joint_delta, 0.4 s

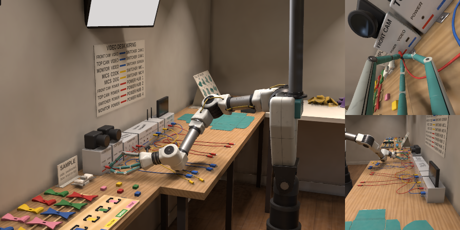R joints 83 19 -126 88 -13 -60 -55, 782 48 36, 94 19 -28, -27 -6 -96, 8, tips 0 -13 200, 8 3 201, -8 4 200. Torso joints 340. Base. Camera -145 1704 717, 35 -91 -22, -93 -36 0

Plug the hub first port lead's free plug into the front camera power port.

R500499500498499502500492t500501499i496497499m504498498
